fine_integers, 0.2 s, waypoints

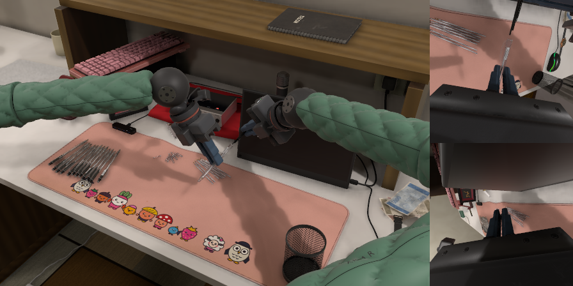R 831 -309 882, 45 62 -65, -17 -65 -74, 5. L 729 -245 859, -4 -48 -88, -49 -76 44, 8. Camera -85 -421 1525, 79 17 -60, 20 -98 -2
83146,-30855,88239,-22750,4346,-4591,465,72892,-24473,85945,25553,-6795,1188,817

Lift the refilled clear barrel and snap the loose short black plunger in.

82931,-30951,88308,-22743,4562,-4778,0,72914,-24507,85948,25559,-6790,1188,0
